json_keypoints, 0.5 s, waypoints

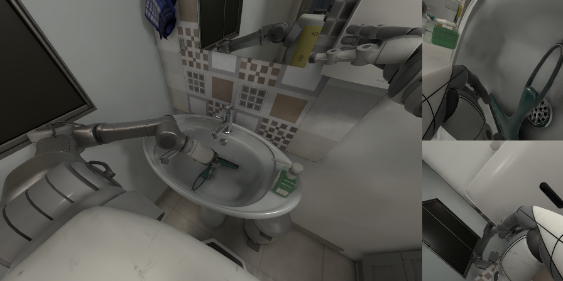R 505 -1 1316, 38 92 -9, 92 -37 9, 104, tips 9 -10 133, 25 112 135, 7 113 135, -11 113 131. L 427 229 863, 51 1 -86, -2 100 0, 32, tips 14 -18 124, 17 -84 125, 6 -47 80, -11 -43 71. Camera 122 42 1389, 58 34 -74, 51 -86 0
{"right": {"points": [459.4, -111.0, 1326.8, 448.1, 22.5, 1309.8, 562.2, -23.7, 1321.4], "thumb": [8.8, -9.9, 133.1], "index": [24.9, 112.2, 134.9], "middle": [6.5, 112.7, 135.4], "ring": [-11.4, 113.1, 131.4]}, "left": {"points": [365.2, 227.6, 966.1, 426.5, 254.8, 863.2, 427.3, 203.1, 863.0], "thumb": [14.1, -17.6, 123.9], "index": [16.5, -84.3, 124.8], "middle": [6.4, -46.8, 80.2], "ring": [-11.0, -43.2, 71.3]}}

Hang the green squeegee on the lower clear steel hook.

{"right": {"points": [459.7, -111.2, 1326.6, 448.4, 22.3, 1309.6, 562.6, -23.9, 1321.4]}, "left": {"points": [369.5, 226.0, 930.8, 436.5, 251.1, 832.0, 437.8, 207.1, 831.5], "thumb": [15.1, -22.6, 121.9], "index": [16.5, -79.3, 122.8], "middle": [6.4, -46.7, 80.2], "ring": [-11.0, -43.2, 71.4]}}
